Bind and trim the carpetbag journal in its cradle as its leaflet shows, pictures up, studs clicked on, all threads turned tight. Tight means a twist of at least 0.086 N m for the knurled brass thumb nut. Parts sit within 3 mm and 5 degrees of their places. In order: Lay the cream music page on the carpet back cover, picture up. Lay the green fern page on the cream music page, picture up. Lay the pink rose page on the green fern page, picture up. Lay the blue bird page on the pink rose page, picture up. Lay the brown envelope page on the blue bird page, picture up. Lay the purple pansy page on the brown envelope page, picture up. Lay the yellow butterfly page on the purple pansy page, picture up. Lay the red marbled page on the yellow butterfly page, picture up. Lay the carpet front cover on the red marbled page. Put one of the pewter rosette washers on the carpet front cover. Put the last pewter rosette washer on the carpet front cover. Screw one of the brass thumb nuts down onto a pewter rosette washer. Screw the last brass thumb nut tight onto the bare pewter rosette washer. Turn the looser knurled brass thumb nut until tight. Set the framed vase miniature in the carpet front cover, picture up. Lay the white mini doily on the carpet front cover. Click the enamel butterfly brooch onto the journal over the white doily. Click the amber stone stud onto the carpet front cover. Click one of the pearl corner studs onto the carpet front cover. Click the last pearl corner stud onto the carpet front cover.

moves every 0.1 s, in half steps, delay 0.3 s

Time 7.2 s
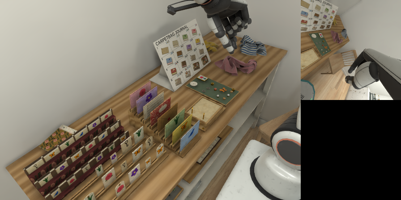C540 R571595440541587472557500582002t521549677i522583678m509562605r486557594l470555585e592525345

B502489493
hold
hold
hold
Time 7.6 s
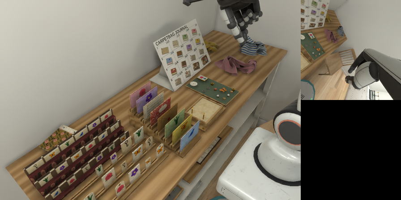C540 R584595453539587469562500579003t521549677i522583678m509562605r486557594l470556585e599525359

hold
R496504502495498506500
R488510503493494511500
R477518506486488521500
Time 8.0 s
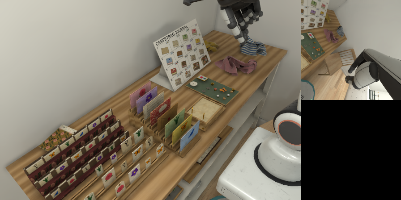C540 R583595453539587469562500579003t521549677i522583678m509562605r486557594l470555585e600525359

R467526509481484530500
R459534512476480538500
R452540514476476544500
R451544513477476548500
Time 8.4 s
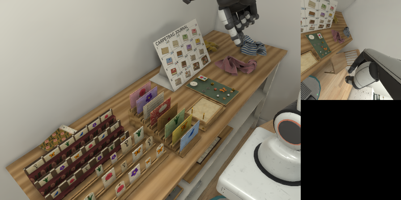C540 R579599454532588464555514582003t521549677i522583678m509562605r486557594l470555585e599525360

R449546513479478548500
R449546513481478550500
R449548513485478551500
R449550513487480551500
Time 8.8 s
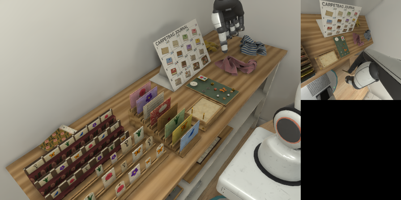C540 R567608456511586451531544584003t521549677i522583678m509562605r486557594l470556585e597525364

R447552511489482553500
R445554509491484553500
R445556509493486554500
R443558509495488554500
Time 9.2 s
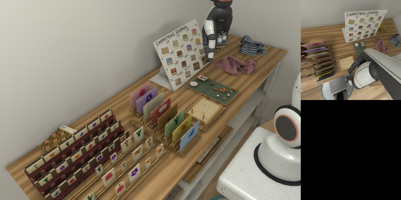C540 R554619458491579439497561579003t521549677i522583678m509562605r486557594l470556585e595526373

R443560509497490554500
R443560505499492552500
R443562505501494552500
R443562503501498552500
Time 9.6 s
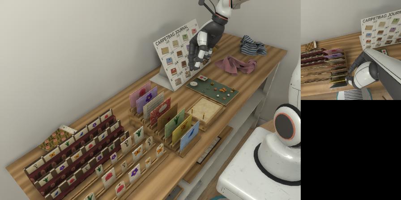C540 R540630460471567431463558572003t521549677i522583678m509562605r486557594l470556585e594529385

R444562501503502551500
R442560498506504547500
R444558497506506543500
R450554495506508539500
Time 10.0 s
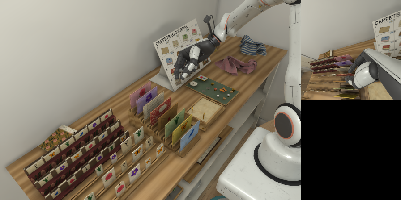C540 R527643462453552429440540569003t521549677i522583678m509562605r486557594l470556585e592536402

R458546496507510533500
R470532495506508523500
R482520496503506514500
R492508497501504508500
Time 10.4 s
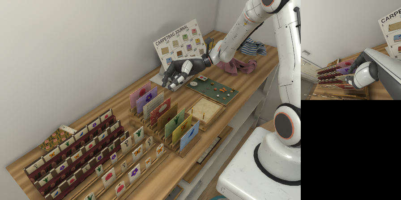C540 R514655462438539432432517571003t521549677i522583678m509562605r486557594l470556585e589547417

hold
R500498496500502500500
hold
hold
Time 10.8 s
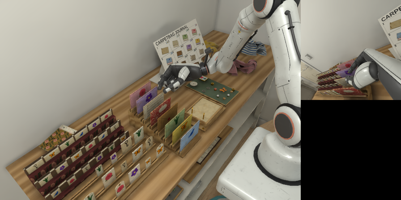C540 R510658462433534435433509574003t521549677i522583678m509562605r486557594l470556585e587553423

R498504498
R496512498
R494522497
R496528498
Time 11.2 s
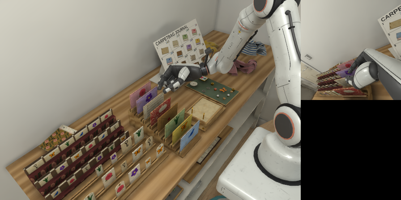C540 R510658462432534435434509574003t521549677i522583678m509562605r486557594l470556585e587552423

R498526498
R500522500
R500516500
R500510498
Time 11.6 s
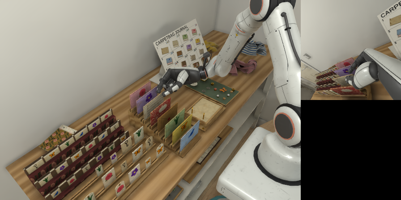C540 R509664462432534435433509574003t521549677i522583678m509562605r486557594l470556585e586555426

R500504496
hold
R502498498
hold
